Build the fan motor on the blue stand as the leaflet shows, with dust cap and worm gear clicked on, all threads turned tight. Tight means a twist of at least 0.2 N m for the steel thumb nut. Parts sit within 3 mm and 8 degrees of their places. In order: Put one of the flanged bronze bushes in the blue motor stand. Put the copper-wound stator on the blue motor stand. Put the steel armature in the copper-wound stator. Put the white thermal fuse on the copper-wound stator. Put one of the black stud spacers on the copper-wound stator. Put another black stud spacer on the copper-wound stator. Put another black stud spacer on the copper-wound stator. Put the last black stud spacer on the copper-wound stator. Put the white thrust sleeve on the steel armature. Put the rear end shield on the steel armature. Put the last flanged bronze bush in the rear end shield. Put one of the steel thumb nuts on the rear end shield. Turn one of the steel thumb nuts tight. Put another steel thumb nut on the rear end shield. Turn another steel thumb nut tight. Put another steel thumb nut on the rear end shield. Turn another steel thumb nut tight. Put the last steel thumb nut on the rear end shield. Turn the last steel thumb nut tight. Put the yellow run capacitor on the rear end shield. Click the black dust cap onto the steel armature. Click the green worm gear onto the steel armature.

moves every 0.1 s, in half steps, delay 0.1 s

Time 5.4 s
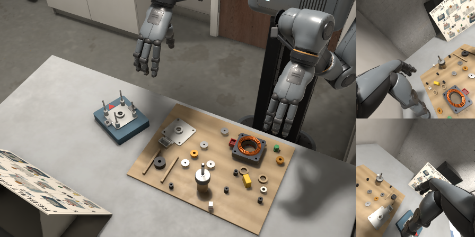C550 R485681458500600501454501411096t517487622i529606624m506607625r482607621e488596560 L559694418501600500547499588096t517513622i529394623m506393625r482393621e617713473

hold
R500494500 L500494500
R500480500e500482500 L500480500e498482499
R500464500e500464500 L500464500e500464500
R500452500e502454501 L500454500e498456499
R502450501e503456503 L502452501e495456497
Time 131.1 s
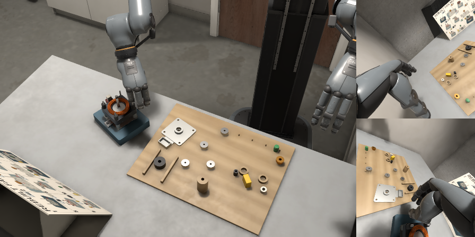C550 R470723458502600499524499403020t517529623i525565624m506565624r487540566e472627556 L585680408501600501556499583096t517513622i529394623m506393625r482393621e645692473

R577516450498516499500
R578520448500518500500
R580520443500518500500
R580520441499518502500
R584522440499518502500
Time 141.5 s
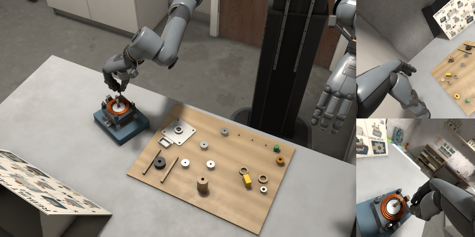C550 R448727476498600499406499535004t516536623i524558624m506556624r486543556e507691550 L585680408500600501556499583096t517513622i529394623m506393625r482393621e646692473

R501502504
R499502504t502509497
R497502503
R497504503
R498502501t501507498
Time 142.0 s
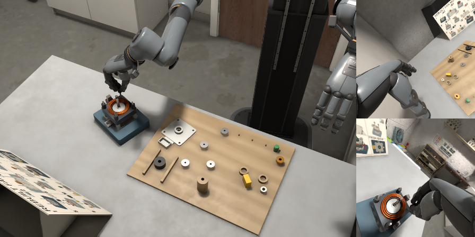C550 R448727476498600499406499535004t517536623i524558624m506556624r486543556e508691551 L585680408500600501556499583096t517513622i529394623m506393625r482393621e646692473

R496502499
R497502497
R499502496
Rt501509497i500496499
R502502501
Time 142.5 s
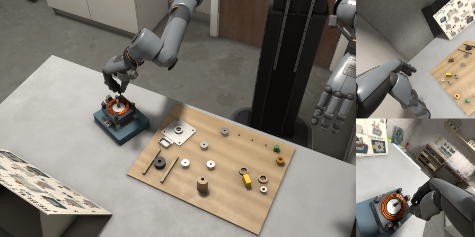C550 R448728476498600500406499535004t517536623i524558624m506556624r486543556e508691550 L585680408500600501556499583096t517513622i529394623m506393625r482393621e646692473

hold
hold
Rt501507498
hold
hold
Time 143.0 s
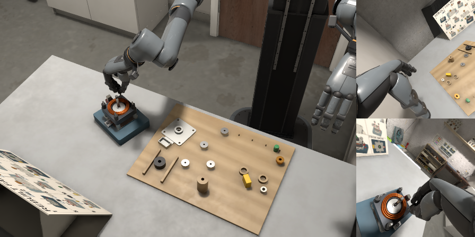C550 R448728476498600499406499535004t517536623i524558624m506556624r486543556e508691551 L585680408500600501556499583096t517513622i529394623m506393625r482393621e646692473

R499502502
R499506502
R500510500
R500512500
R499512502
